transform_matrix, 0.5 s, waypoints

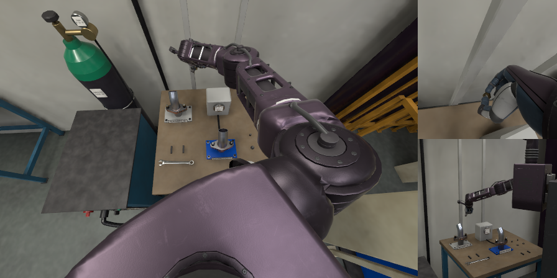R 665 -313 181, 18 8 -98, 41 -91 0, 4, tips 14 26 90, 15 48 92, 5 37 56, -8 35 50, -18 34 45. Base. Head -32 66. Camera 102 -34 735, 34 -22 -91, -53 -85 0
matrix: 0.895 0.411 0.176 0.665 0.403 -0.912 0.077 -0.313 0.192 0.003 -0.981 0.181; gripper: 0.004; thumb: 0.014 0.026 0.090; index: 0.015 0.048 0.092; middle: 0.005 0.037 0.056; ring: -0.008 0.035 0.050; little: -0.018 0.034 0.045
base: 0.000 0.000 0.000
head: -0.560 1.151

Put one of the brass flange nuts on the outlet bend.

matrix: 0.804 0.574 0.157 0.587 0.564 -0.819 0.108 -0.307 0.190 0.002 -0.982 0.199; gripper: 0.000; thumb: 0.015 0.028 0.089; index: 0.015 0.045 0.090
head: -0.558 1.150
